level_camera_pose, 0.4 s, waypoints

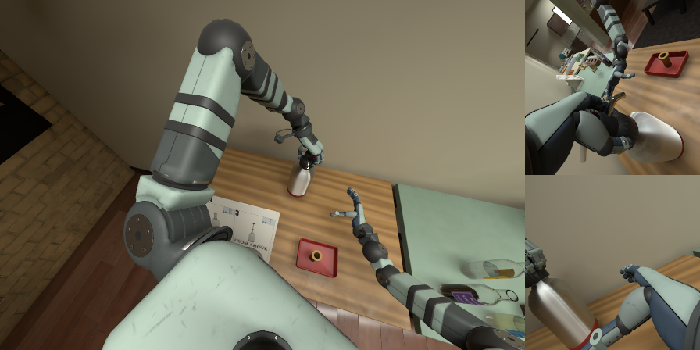R 296 630 279, -74 17 65, 66 0 75, 81, tips 13 -30 90, 18 108 91, 3 109 92, -10 109 89. L 165 522 390, -1 100 0, -85 -1 53, 43, tips 12 -9 104, 18 -64 105, 4 -67 105, -10 -62 102. Base. Head 40 58. Camera 774, 0 85 53, 100 0 0
R574658320426517565566500575081t500500500i500500500m500500500r500500500 L541630347499600500415499553043t500500500i500500500m500500500r500500500 B500500500 E500500

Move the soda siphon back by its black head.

R576656318426516565566499575081 L528630361499600500411499546028t504462489i499519495m501511497r501505499 E499500
